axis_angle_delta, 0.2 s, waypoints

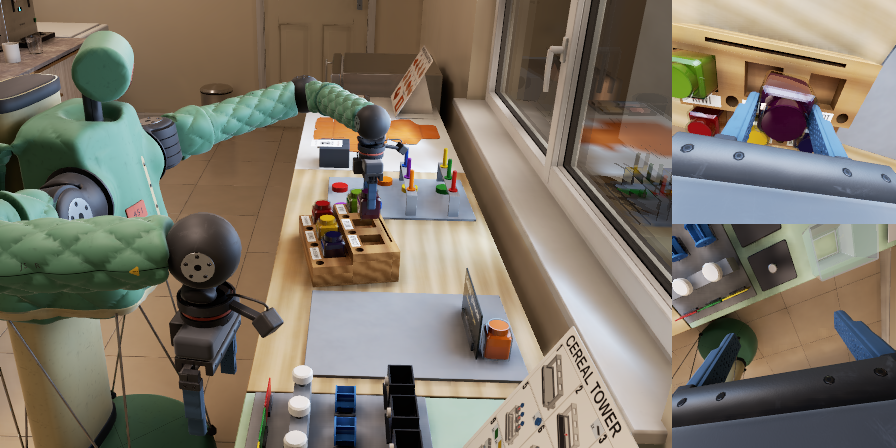R 564 -686 291, 0 0 -100, 0 -100 0, 110. L 653 259 174, 0 0 -100, 27 -96 0, 56. Base. Camera 824 -1337 860, -14 89 -43, 99 17 2

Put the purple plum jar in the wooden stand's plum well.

right position: 0.0 0.0 0.0; rotation: -0.97 -0.23 -0.06 0.1
left position: -1.3 2.6 -1.1; rotation: 0.08 0.22 0.97 0.6; gripper: 4.4
base: 0.0 -0.1 0.0
